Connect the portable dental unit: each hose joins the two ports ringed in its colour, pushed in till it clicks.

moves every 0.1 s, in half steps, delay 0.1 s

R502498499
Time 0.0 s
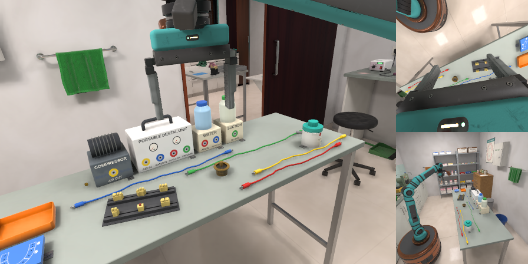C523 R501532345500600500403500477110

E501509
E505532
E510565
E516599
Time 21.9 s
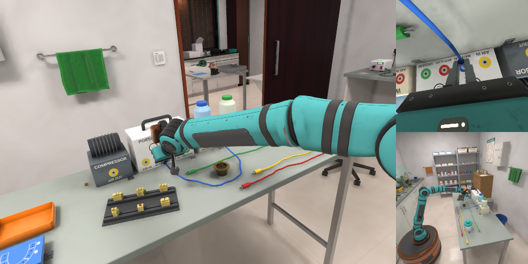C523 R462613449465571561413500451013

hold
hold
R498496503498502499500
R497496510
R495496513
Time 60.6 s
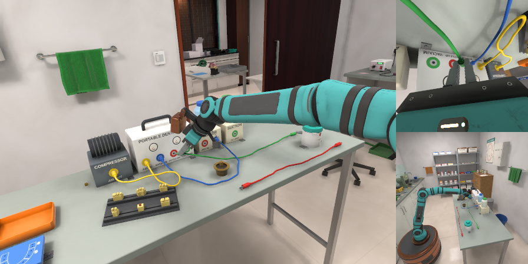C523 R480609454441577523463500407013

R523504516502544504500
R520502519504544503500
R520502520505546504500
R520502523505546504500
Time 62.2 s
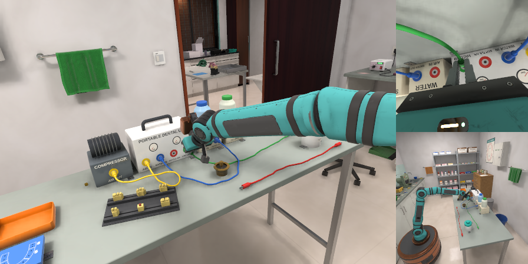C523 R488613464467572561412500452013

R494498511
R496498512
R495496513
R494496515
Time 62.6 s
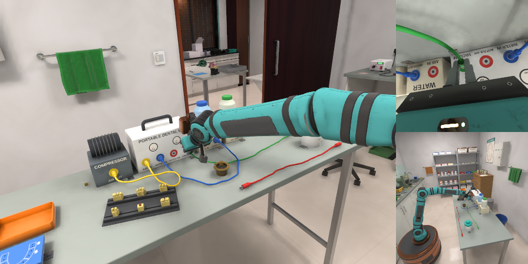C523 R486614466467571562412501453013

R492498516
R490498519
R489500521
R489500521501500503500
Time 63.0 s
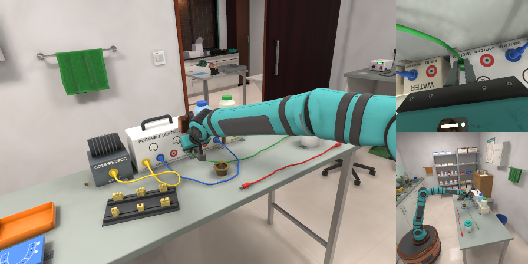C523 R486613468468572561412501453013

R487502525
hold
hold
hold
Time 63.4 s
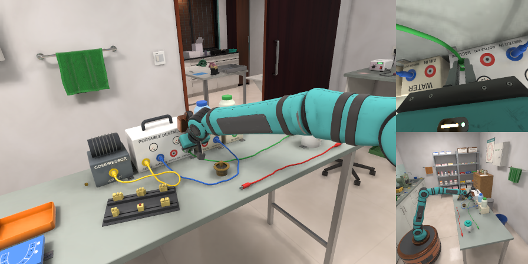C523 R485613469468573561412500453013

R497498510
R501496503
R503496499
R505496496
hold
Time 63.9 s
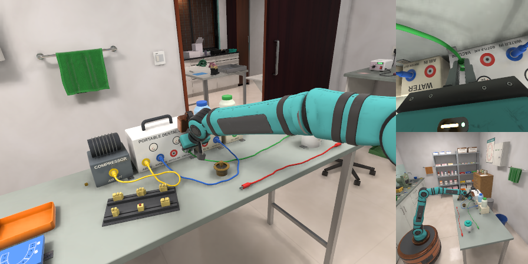C523 R485614469468572561412500453013

hold
R504496497500500500525
R503496499
hold
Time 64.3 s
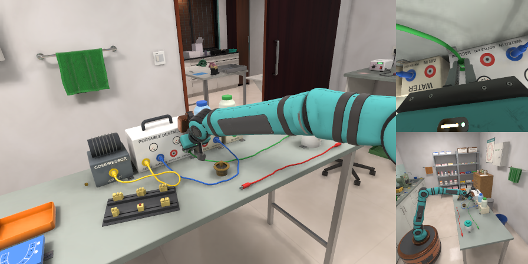C523 R485614469467572561412500453023

hold
hold
R501496498
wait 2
R516474495500504500500
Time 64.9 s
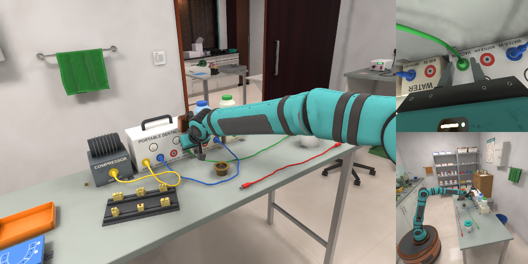C523 R485613469467572561412500453038

R532454495500510500500
R563444501498522499500
R585454514498534499500
R601470529496542498500
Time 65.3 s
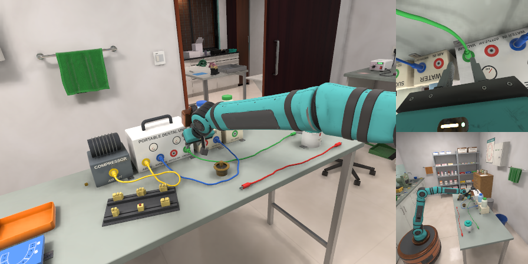C523 R494606470475573564407500463038

R605484535496544499500
R605498540496546499500
R604504540498546500500
R605510540498546500500
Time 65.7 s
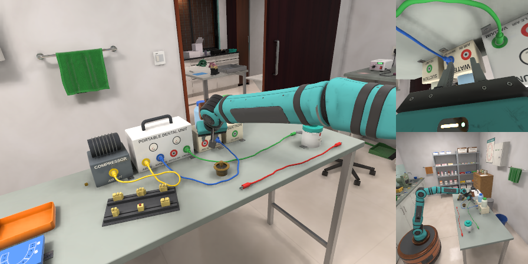C523 R510605475491574567401500487038

R605512540496546500500
R607516539496546498500
R608518539496546498500
R609518538498546498500
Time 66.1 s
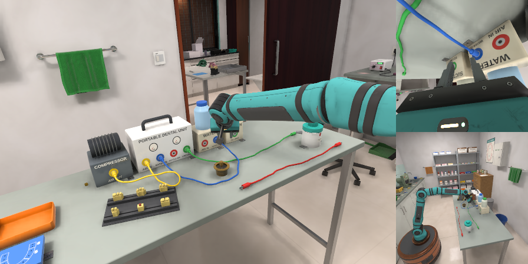C523 R531608484512576564402500518038

R611516538498546500500
R615516536498546501500
R617516534496546501500
R624512533498546501500
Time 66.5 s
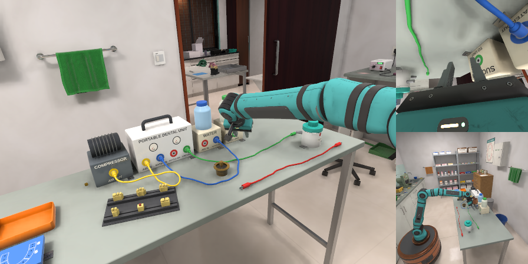C523 R548611490526577558409499542038

R627508530498544501500
R629498528500544500500
R625492525499546498500
R618484526499546498500
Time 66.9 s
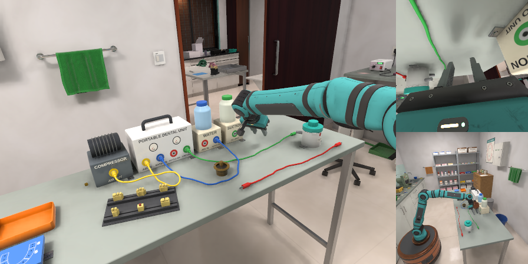C523 R570612495541578548424499565038

R611482526499546499500
R607478526501546499500
R599480527501544498500
R588484525501540498500
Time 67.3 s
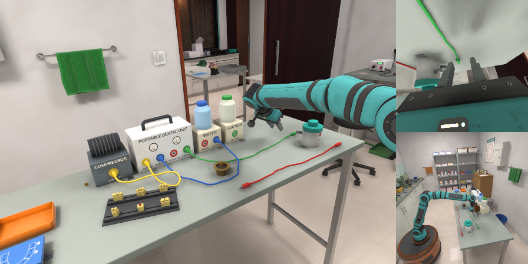C523 R590609500553578535446500584038

R575492522501534498500
R557504516501528498500
R540510509501520498500
R522510505
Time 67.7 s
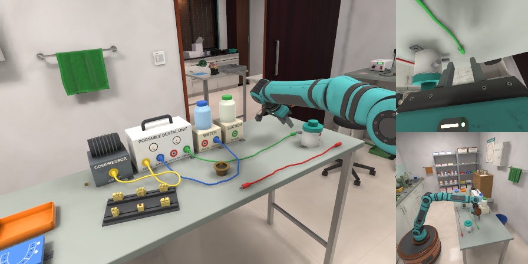C523 R603608504559577523464499593038

R510502502501504498500
R503498499
hold
hold
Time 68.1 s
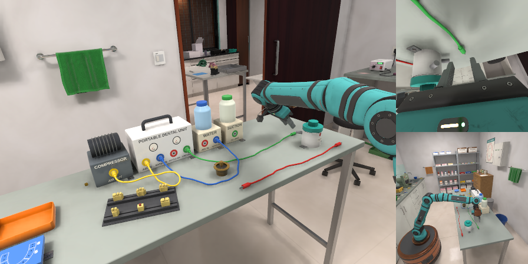C523 R605610505560577522467500594038

hold
hold
hold
R499498497
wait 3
R513512505500494500500
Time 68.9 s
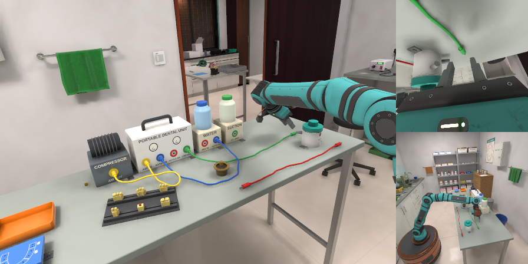C523 R604610504561577522467500594038

R524530511498490499500
R532546512498490499500
R528554511500494500500
R519548506
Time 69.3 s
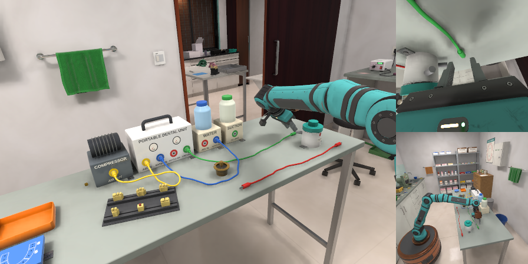C523 R608616506560577524462501593038

R512536503
R504518500
R503506499
R501500498
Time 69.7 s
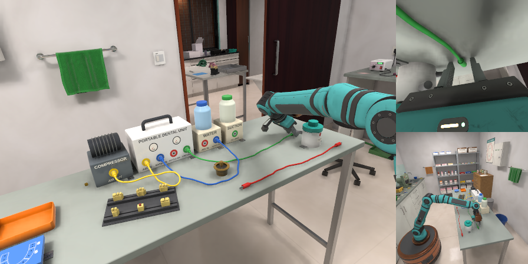C523 R610622507559577525462500592038

R501498498500498500462
hold
R501498498500500500500
hold
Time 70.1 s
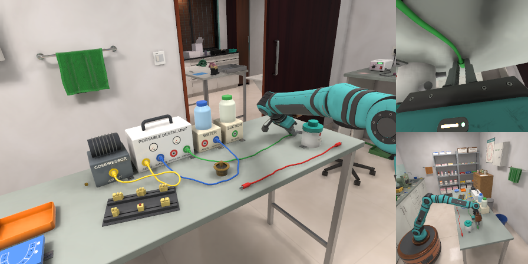C523 R610622507559577525461500592014

hold
hold
R497470497500496500500
R492444494500490500500
R483418489501478498500
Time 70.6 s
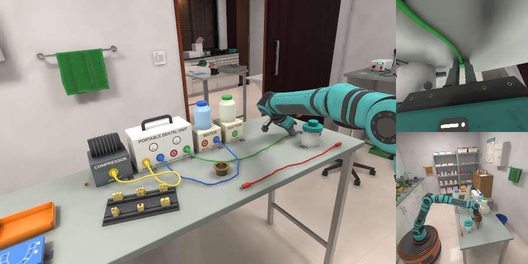C523 R610622507559577525461500592013

R474412484503466497500
R467422482504458497500
R464436482503456499500
R462456485500454500500
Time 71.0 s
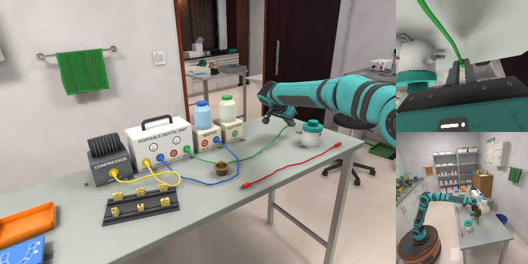C523 R606607505555575536445500584013

R461464488500454500500
R462474488500454500500
R463480491500454503500
R464488491498454504500
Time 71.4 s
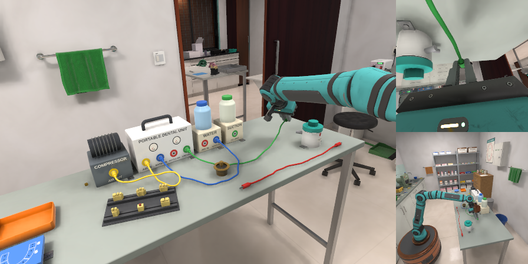C523 R599601503543575550424501565013

R462494493498456504500
R460498492497456502500
R459502495496456502500
R456504496496454502500
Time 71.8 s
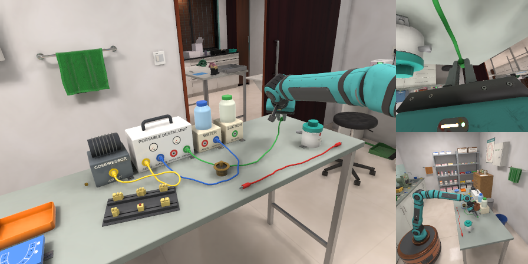C523 R592600502527577559409500541013

R455508493496454501500
R452510491496454501500
R449512490496454503500
R444516490496454503500
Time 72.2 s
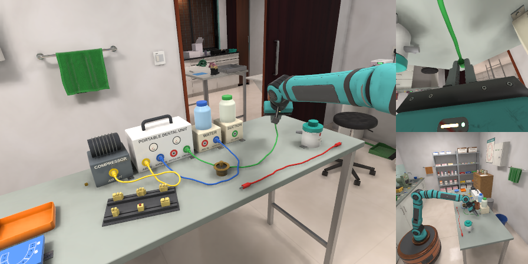C523 R584601501509578562401501514013

R439516486496454502500
R428518481498456500500
R420516478500456500500
R405518474502456502500
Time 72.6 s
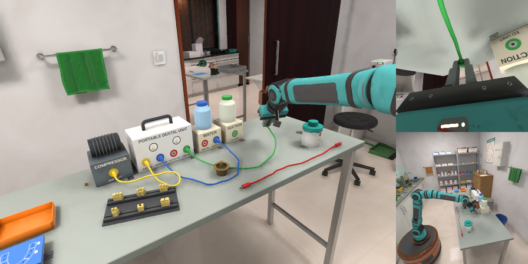C523 R573605499491580560401500485013

R396520469502456502500
R394522471503462503500
R401524479505470504500
R424526493505480504500
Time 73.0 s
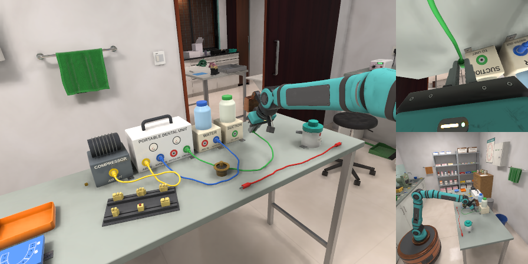C523 R555609494476579557408501460013

R447524503
R475516505502496501500
hold
R499498497500498500500
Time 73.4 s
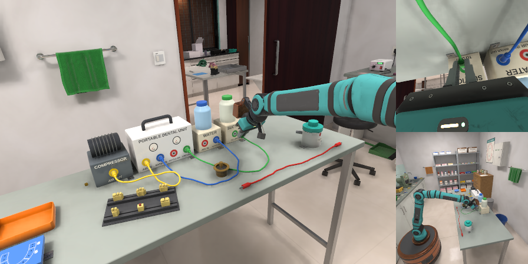C523 R544613494469577556412500452013

R501498498
hold
hold
hold
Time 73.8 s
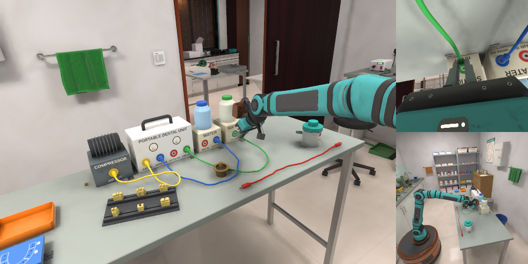C523 R544614494469577555413500451013

R499496502
R499496506498500499500
R497496510
R494496510
R494496510
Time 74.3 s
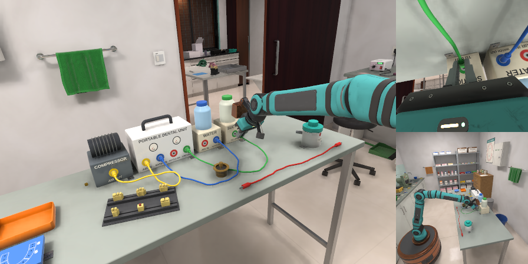C523 R543614496469578555413500451013

R493498512
R492498514
R491500516
R489500519
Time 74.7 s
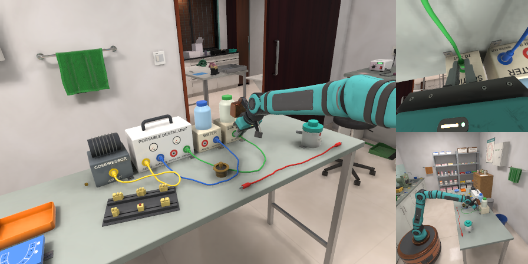C523 R542614497469578554413500451013

R489502519
R488502521
R487502523
R489502519
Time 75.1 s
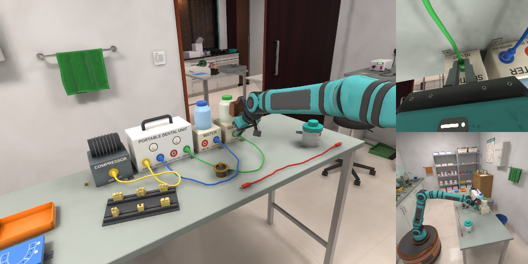C523 R541614499470579554413500451013

R490502517
hold
hold
R495500509
R498498503
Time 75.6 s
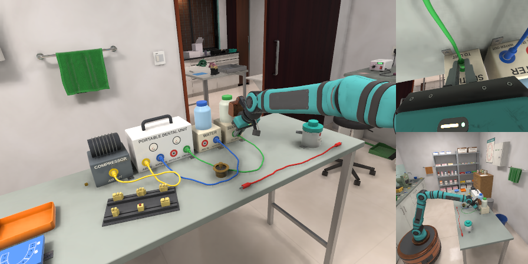C523 R541614500470580553413500451013

R501496498
R502496497
hold
hold
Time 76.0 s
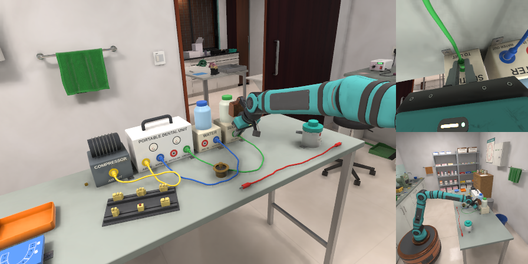C523 R541614500470578554413500451013

R501496498500500500525
R500496500
hold
hold
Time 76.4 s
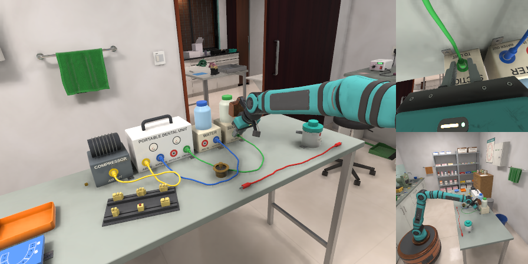C523 R541614500470578554413500451037

hold
hold
R501498498
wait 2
R506474485500496500500
R508454470500490500500
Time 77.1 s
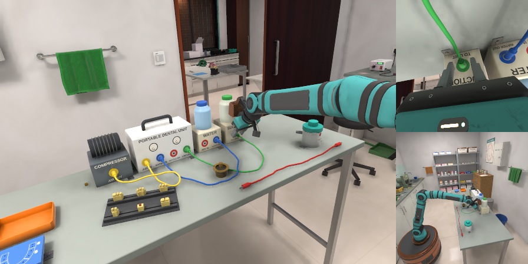C523 R541614500470578554413500451038

R510442450500478500500
R506454439498466499500
R503472436497458498500
R500488436497456498500
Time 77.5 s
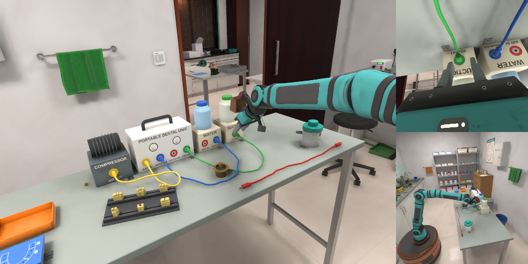C523 R542606492464579550419500442038

R498500436498456499500
R499506435497456500500
R497512435497456500500
R497514436496454498500
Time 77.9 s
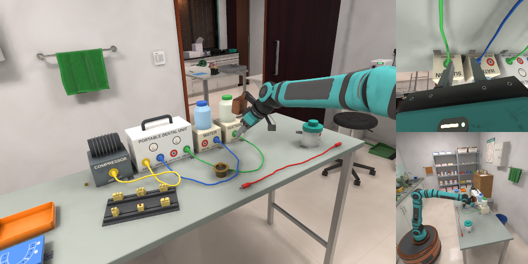C523 R542605481453580538438501422038

R498516433499454498500
R500516428499456498500
R500514418500456500500
R501508407499456503500
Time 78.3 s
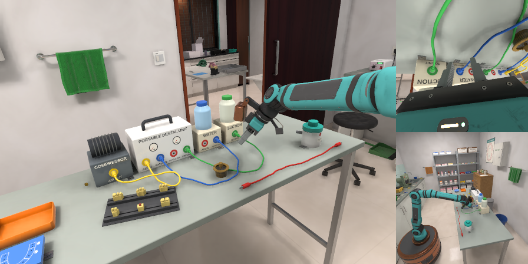C523 R541609469445580523462501407038

R502498392500456506500
R505488383501456510500
R506482387500456510500
R504482399499456510500
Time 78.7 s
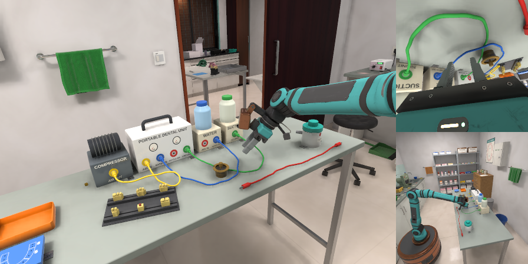C523 R541609451439579508489501401038

R502486412498456510500
R502490418498456508500
R503490422497456508500
R503494428497458508500
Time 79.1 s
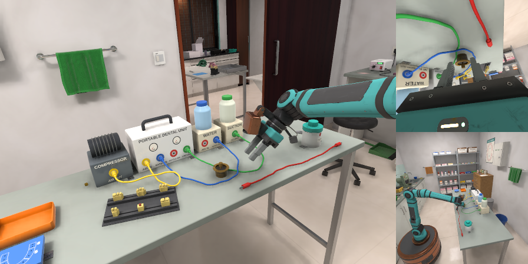C523 R542607433434574488519501402038

R505500435497460505500
R504506445496466505500
R503514456497474503500
R503518468497480503500
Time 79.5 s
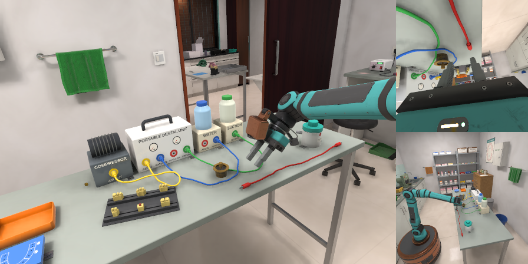C523 R542607422436572473539501408038

R501514483
R502506492
hold
hold
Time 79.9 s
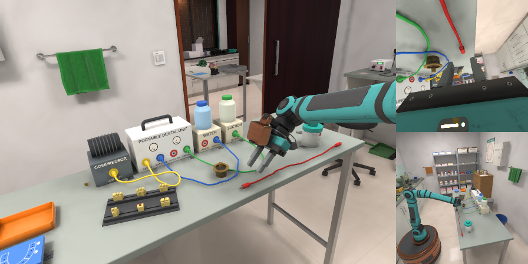C523 R542610419437570466547500412038

hold
R488514489504500493500
R475530480507500488500
R462546473508500486500
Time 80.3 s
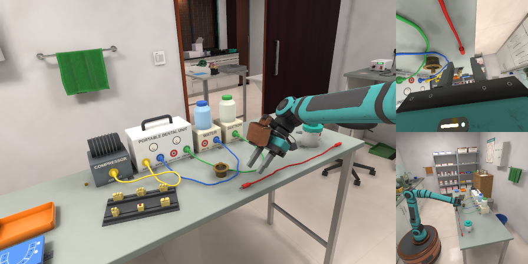C523 R541611418439572467547500412038

R463552476506500489500
R475548484
R487538491
R496520495
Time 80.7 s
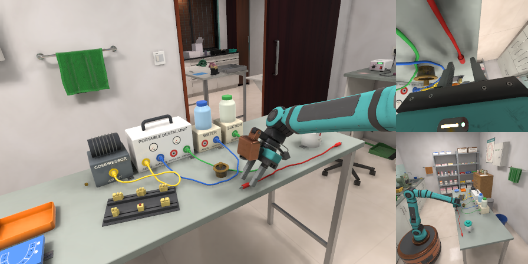C523 R536620414444577469547500412038

hold
hold
hold
R501498498500500500462
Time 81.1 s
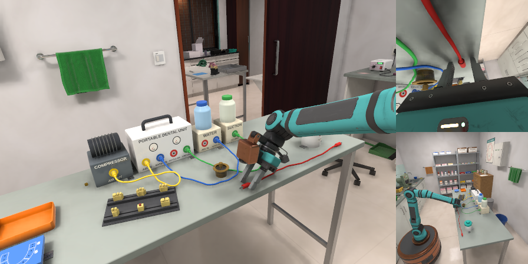C523 R535622414444577469547500412038

hold
hold
hold
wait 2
R495470504500504500500
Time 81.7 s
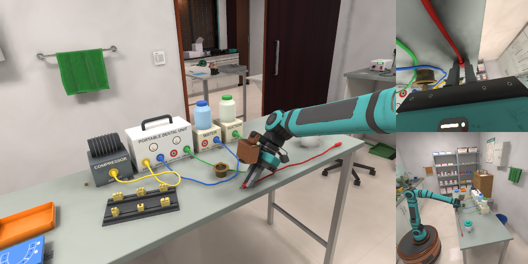C523 R535622414444577469547500412013

R487442511500510500500
R473408524499522502500
R461394536501532503500
R452388546500540504500
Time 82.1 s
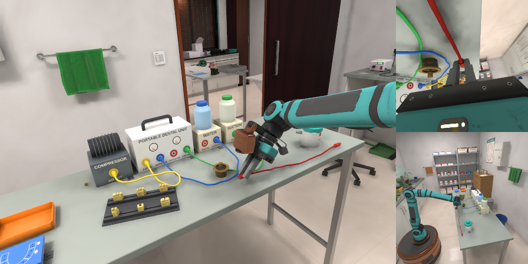C523 R532612417441577474540499408013

R448388550500544504500
R447392552501546503500
R446398552501546502500
R446402553502546502500
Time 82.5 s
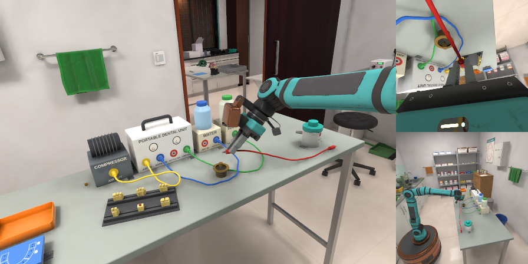C523 R522592426436576491514500401013

R448406553500546502500
R450412552500548500500
R454418554500548498500
R458432553502546496500
